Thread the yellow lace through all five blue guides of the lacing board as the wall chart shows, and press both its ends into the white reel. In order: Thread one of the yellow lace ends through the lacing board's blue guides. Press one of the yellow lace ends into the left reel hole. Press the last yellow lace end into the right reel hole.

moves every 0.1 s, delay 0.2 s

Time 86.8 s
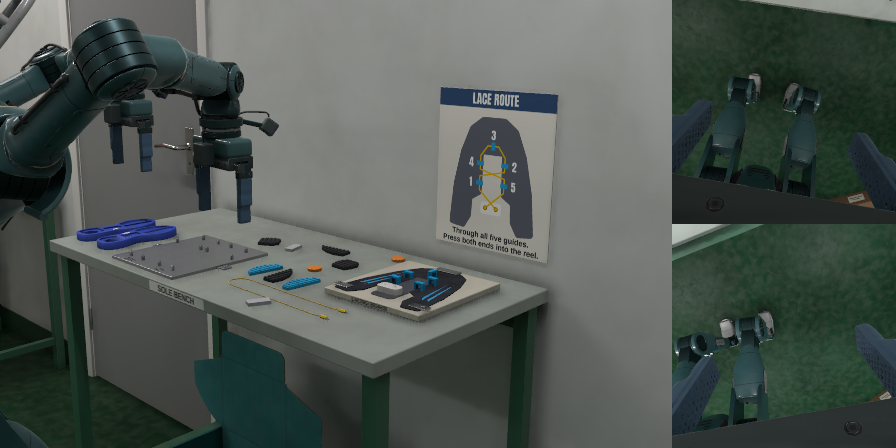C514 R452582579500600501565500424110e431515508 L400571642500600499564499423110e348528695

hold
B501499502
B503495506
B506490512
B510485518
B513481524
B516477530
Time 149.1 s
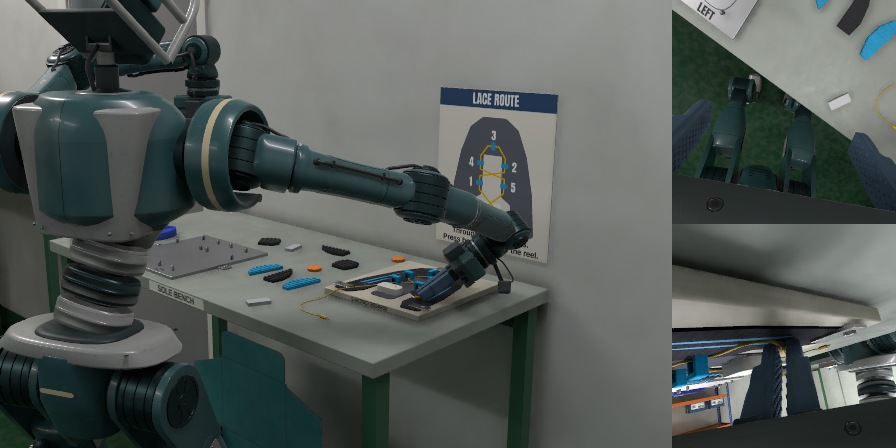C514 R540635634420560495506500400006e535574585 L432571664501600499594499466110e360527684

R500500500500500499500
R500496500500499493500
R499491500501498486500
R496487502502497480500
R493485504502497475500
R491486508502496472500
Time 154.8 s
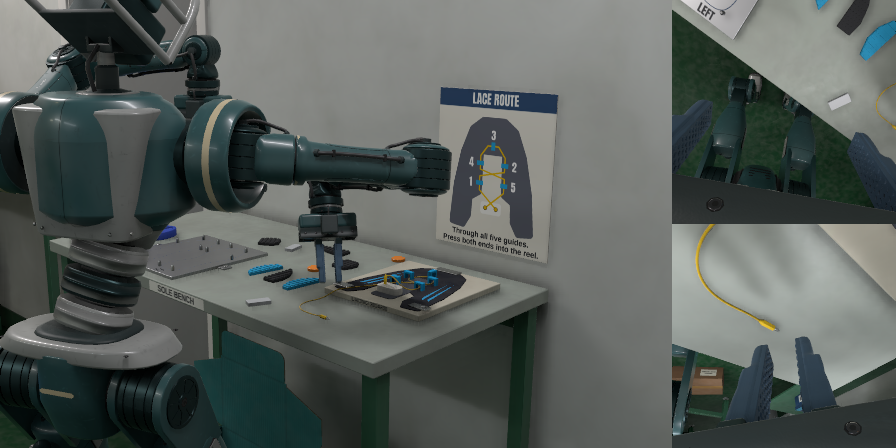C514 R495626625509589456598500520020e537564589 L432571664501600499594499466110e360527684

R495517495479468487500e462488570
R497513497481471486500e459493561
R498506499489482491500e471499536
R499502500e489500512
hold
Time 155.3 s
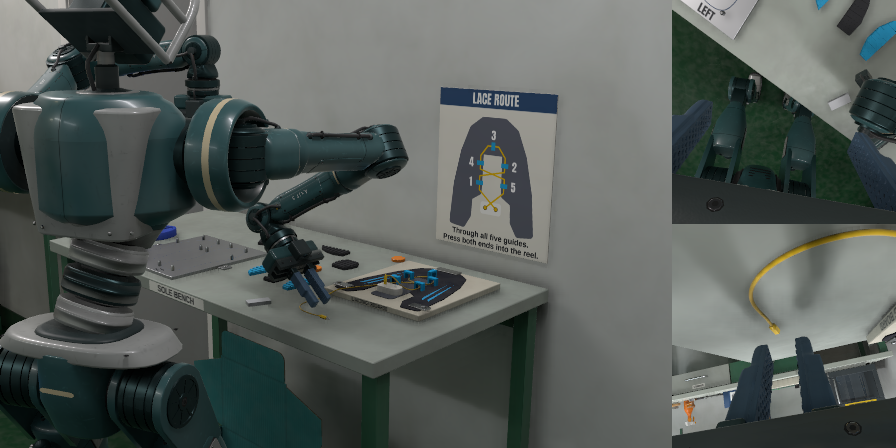C514 R491635622556561444571500570020e520561623 L432571664501600499594499466110e360527684

hold
R500505495500501500496
R502510491500501500493
R503510491
R503508495
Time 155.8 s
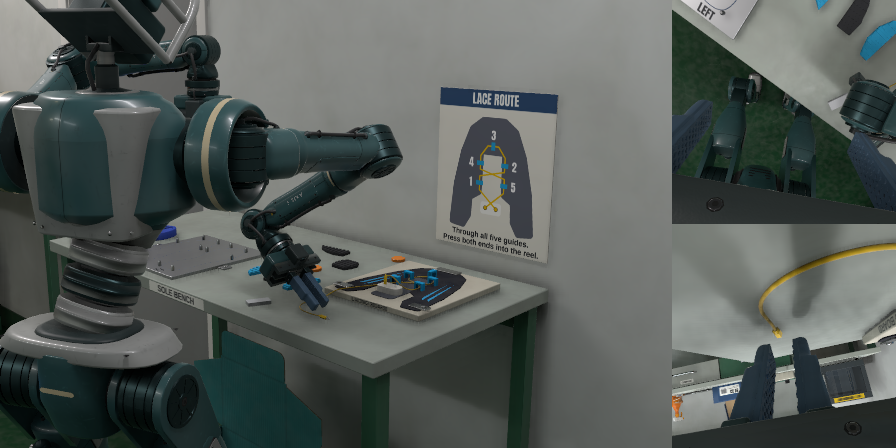C514 R491637620557560444570500571013e517561626 L432572664501600499594499466110e360527684

R502505498
R501502499501500500487
hold
hold
hold
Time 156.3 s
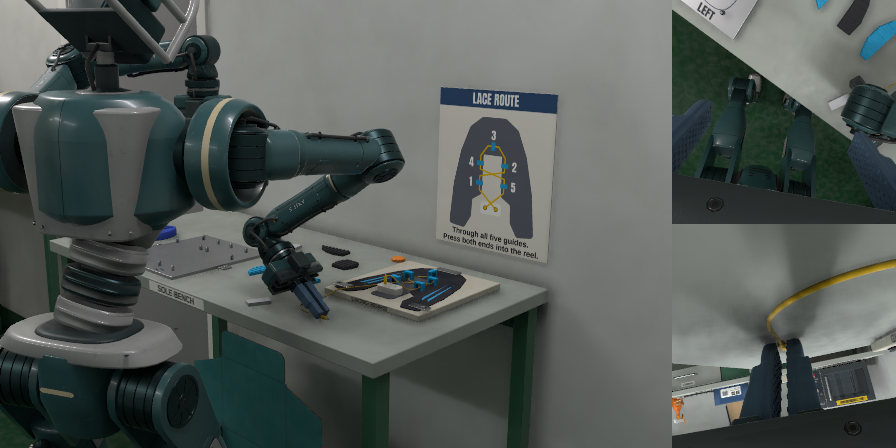C514 R492640618557561444570500571006e518563625 L432571664501600499594499466110e360527684

R500500501500501501500
R500494500504505504500
R501487500508511507500
R507482503514519510500
R514481507518524513500
R519482510521526512500
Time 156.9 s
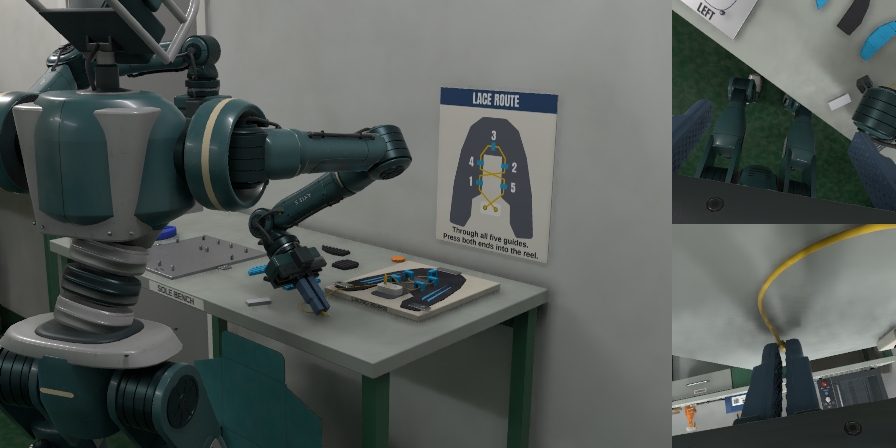C514 R492637618549567444576500565005e523560620 L432572664501600499594499466110e360527684

R521484511522527510500
R521486512523527507500
R522488513524526505500
R523489514525526502500
R523490515525526500500
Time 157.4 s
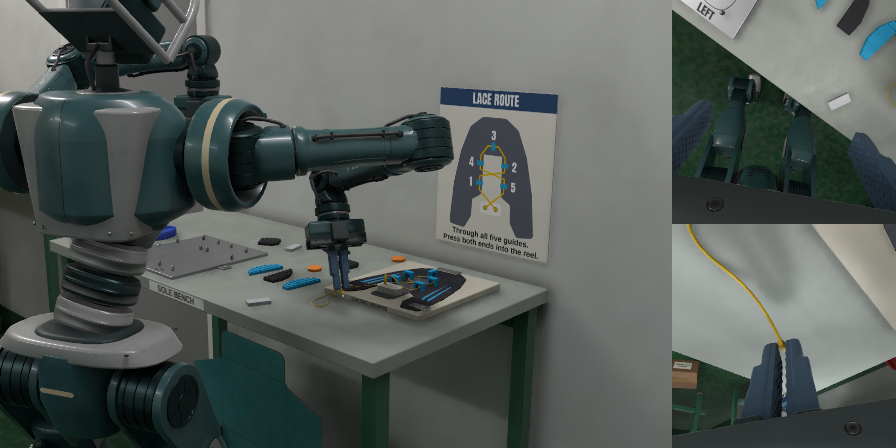C514 R502627624508592462598500521005e538552586 L432571664501600499594499466110e360527684

R523493516524526497500
R524495517524526495500
R524497518523527492500
R523499518522527490500
R523501519521526488500
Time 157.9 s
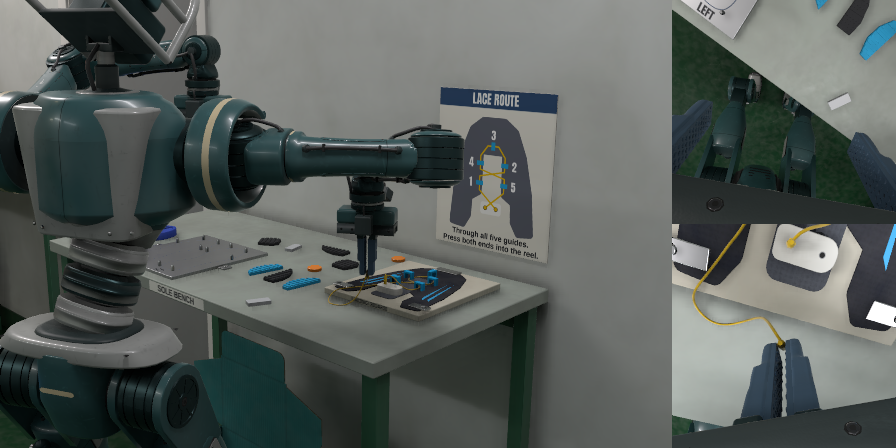C514 R515622633502600506596500472005e537555559 L432571664501600499594499466110e360527684

R522503518520526485500
R517507513518527483500
R509509507516525483500
R503506503510515489500
R501502501504505496500
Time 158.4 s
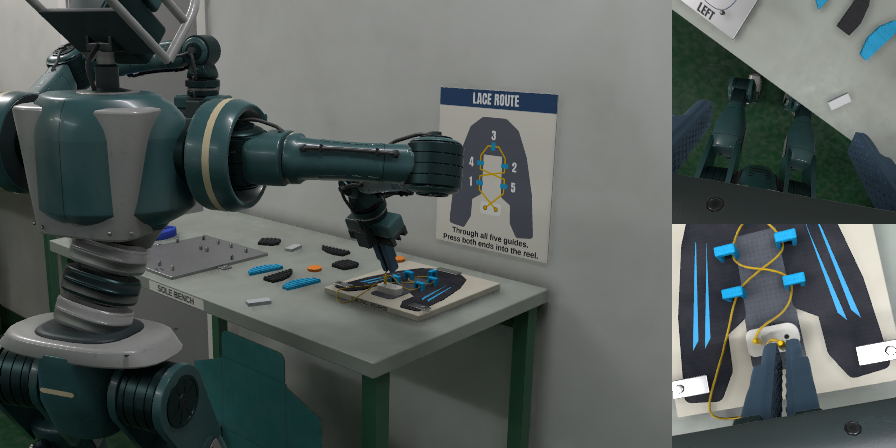C514 R527623642535587534570500429005e537557557 L432571664501600499594499466110e360527684

R500500500501501499500
hold
R500500500
hold
hold
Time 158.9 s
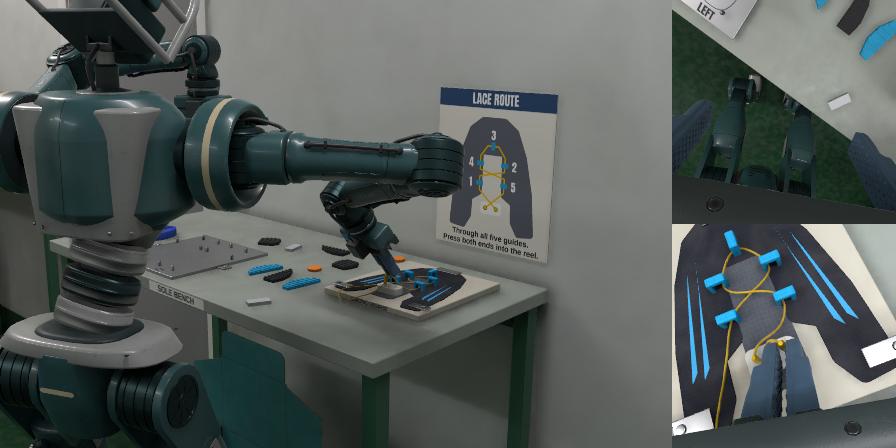C514 R527625643548580537560501420005e538557562 L432571664501600499594499466110e360527684

R501504501
R502508501
R501508501
R501506501
R500503500
hold
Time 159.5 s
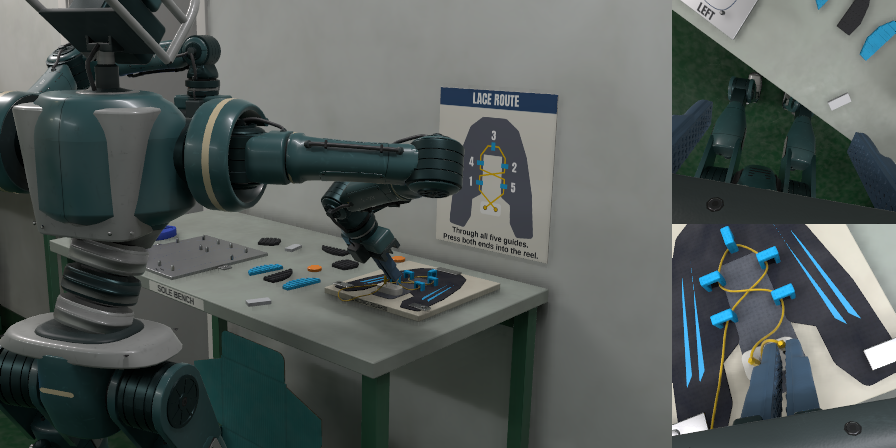C514 R528627643548580536560500420005e538558563 L432571664501600499594499466110e360527684

hold
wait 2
R500501500
R499502500
R499503500
R500504500e502497503
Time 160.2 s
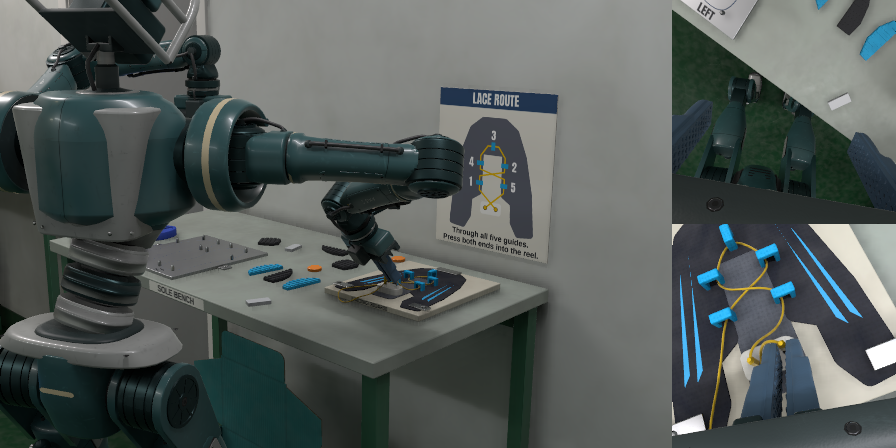C514 R528628643548580536560501420005e538558563 L432571664501600499594499466110e360527684

R500506499
R500507499
R500509499
R500510500
R500509500
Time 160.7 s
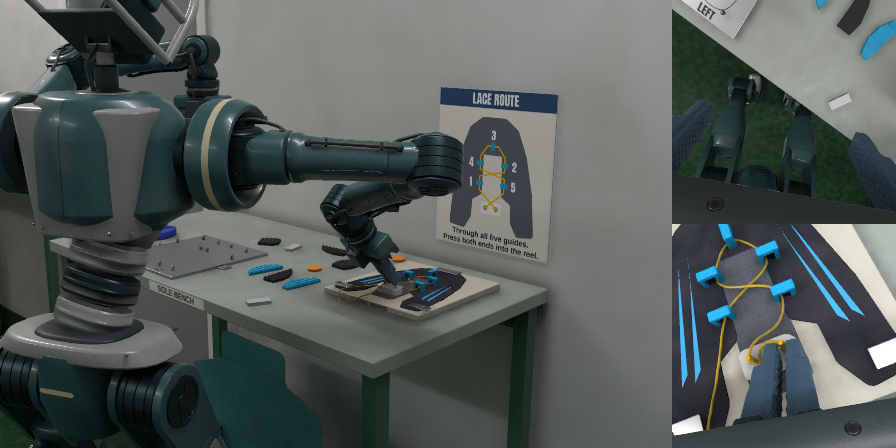C514 R527629643549579537560501420005e538557564 L431571664501600499594499466110e360527684

R500506500499499501500
hold
hold
R500502499
R500499499
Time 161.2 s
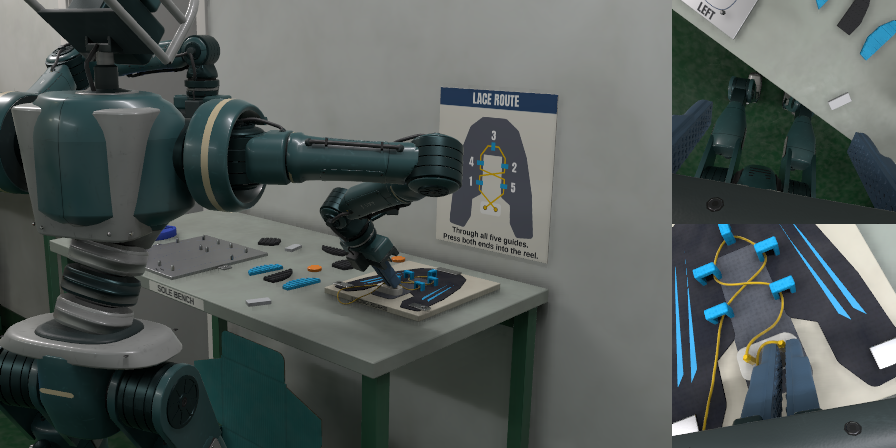C514 R527631643549579537560500420005e538558565 L431571664501600499594499466110e360527684

hold
hold
hold
hold
R500500499500501500510
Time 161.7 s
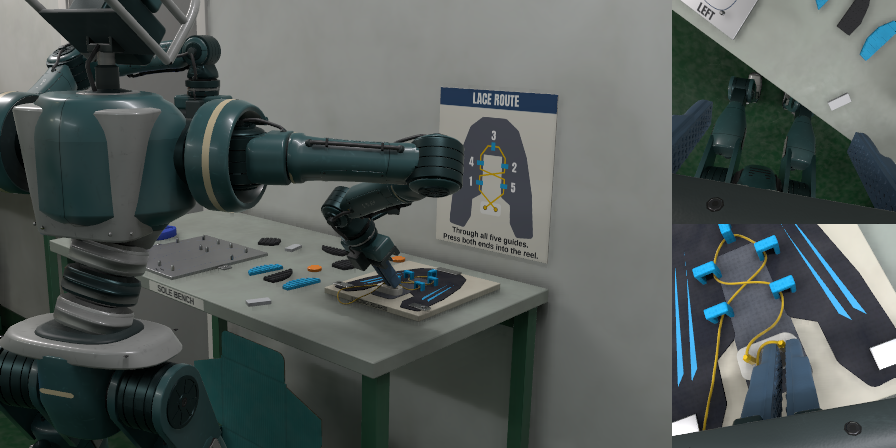C514 R527631643548580537561501420005e538558564 L432571664501600499594499466110e360527684

R499499499500501500507
R495491497
R492481495499500501528
R492476493496500505500
R491473494493500509500
R489464493492500511500
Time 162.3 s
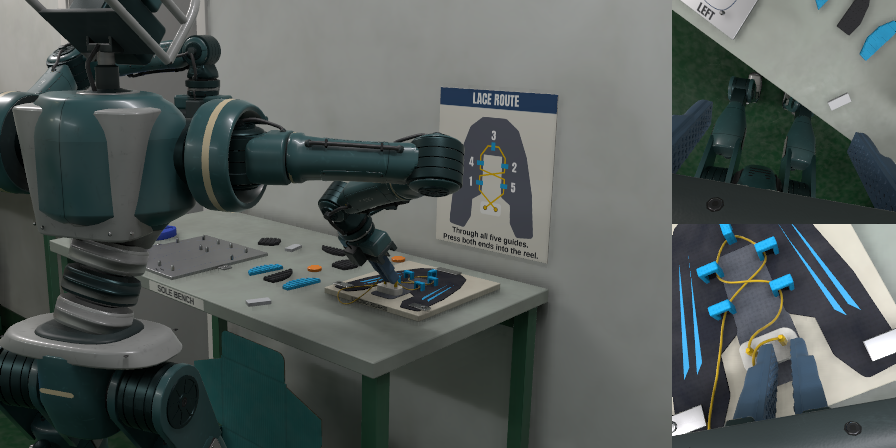C514 R526627642547580536560501420013e538557562 L432571664501600499594499466110e360527684

R489455493491500512500
R489451493491500512500
R491452494491500512500
R493460495491500512500
R495470497492500511500
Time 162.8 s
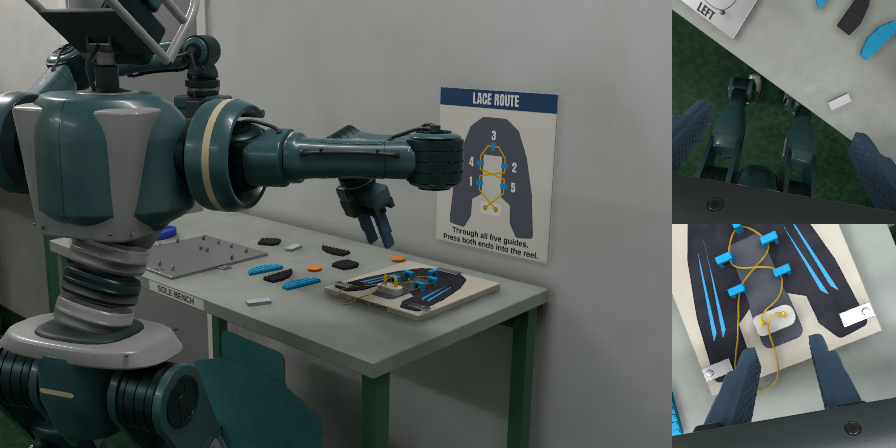C514 R520606638531592524560500420040e537554557 L432571664501600499594499466110e360527684

R497483499495500507500
hold
hold
hold
hold
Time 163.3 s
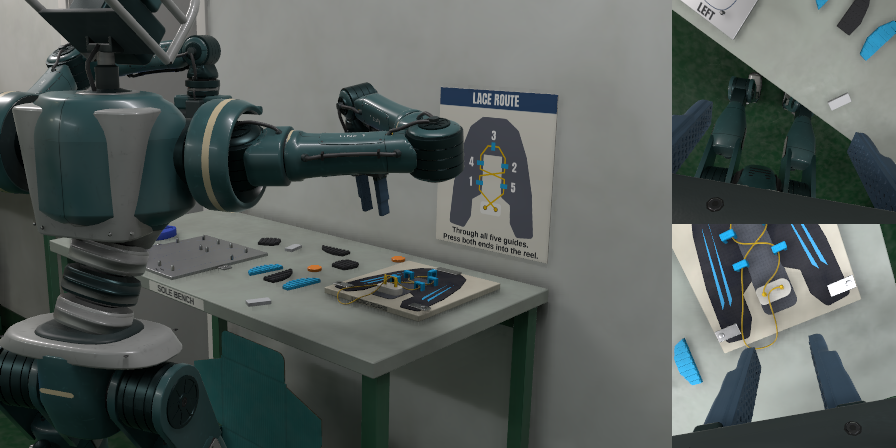C514 R518592636516598513560501420040e538551560 L432571664501600499594499466110e360527684

hold
hold
hold
hold
hold
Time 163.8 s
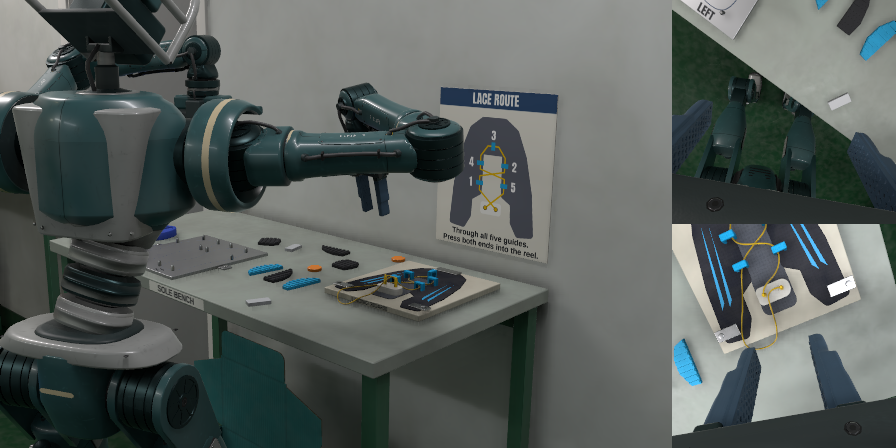C514 R518592636517598513560500420040e538551560 L432571664501600499594499466110e360527684

hold
hold
hold
hold
hold
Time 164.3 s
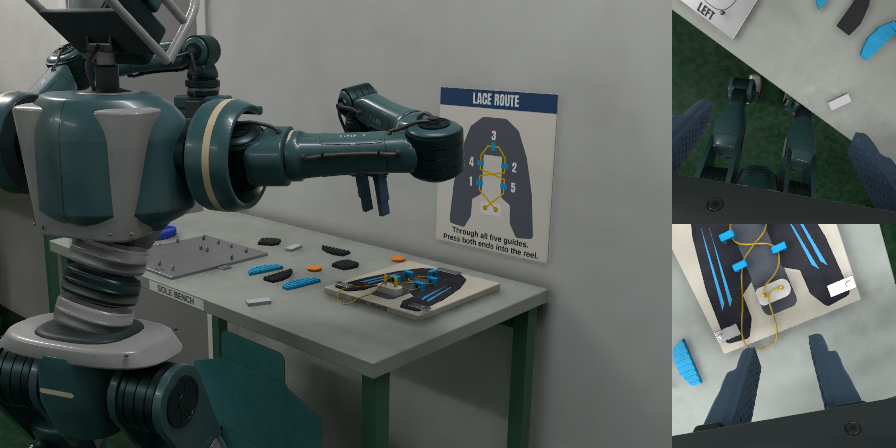C514 R518592636517598513560500420040e538551560 L432571664501600499594499466110e360527684

done
